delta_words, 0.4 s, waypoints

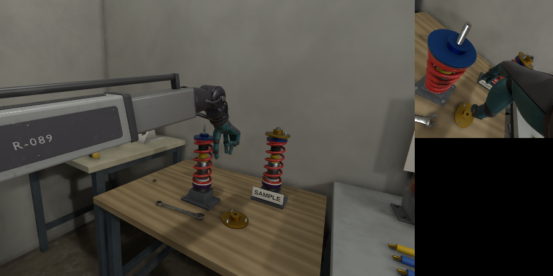R 69 214 721, 1 100 -2, 59 1 81, 65, tips 15 8 122, 24 88 123, 6 87 123, -9 32 78, -18 33 70. Camera 454, 1 22 98, 100 -5 0

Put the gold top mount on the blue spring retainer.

R right 52 down 145 near 52 tipaway 1 ccw 9 tipleft 1t501499500m500499500r500500500l500500500
